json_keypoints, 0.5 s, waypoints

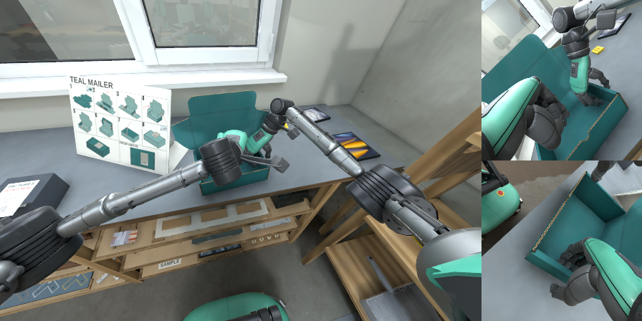R 566 -193 812, 2 -24 -97, -11 96 -24, 34, tips 15 23 124, 21 71 125, 4 71 125, -13 72 121, -28 74 110. L 493 -91 925, 33 -9 -94, -89 29 -34, 0, tips 21 -44 80, 18 -47 124, 6 -43 75, -10 -41 66, -22 -39 60. Base. Head -12 36. Camera 157 -18 1261, 68 -16 -71, -20 -98 3
{"right": {"points": [563.6, -164.3, 928.3, 569.0, -218.8, 818.2, 563.0, -167.1, 805.4], "thumb": [14.6, 22.6, 124.1], "index": [20.7, 71.4, 125.2], "middle": [4.3, 71.0, 124.8], "ring": [-12.6, 72.0, 121.3], "little": [-27.5, 73.5, 109.6]}, "left": {"points": [453.4, -80.0, 1037.5, 483.8, -88.5, 921.2, 501.7, -94.3, 928.1], "thumb": [21.2, -44.1, 80.2], "index": [17.8, -47.1, 124.3], "middle": [5.9, -43.2, 74.5], "ring": [-10.0, -40.6, 66.3], "little": [-22.0, -39.1, 60.1]}, "base": [0.0, 0.0, 0.000], "head": [-0.202, 0.634]}

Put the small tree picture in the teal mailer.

{"right": {"points": [566.1, -195.0, 993.8, 566.5, -233.1, 876.9, 565.0, -180.2, 871.8], "thumb": [15.1, 23.1, 123.8], "index": [20.6, 70.9, 125.2], "middle": [4.3, 71.2, 124.8], "ring": [-12.5, 72.1, 121.3], "little": [-27.4, 73.5, 109.6]}, "left": {"points": [458.1, -31.7, 1036.6, 482.8, -40.1, 919.0, 500.5, -47.5, 925.0], "thumb": [21.2, -44.3, 80.0], "index": [17.6, -47.9, 124.9], "middle": [5.8, -43.2, 74.8], "ring": [-10.4, -40.4, 66.4], "little": [-22.2, -38.7, 60.2]}}
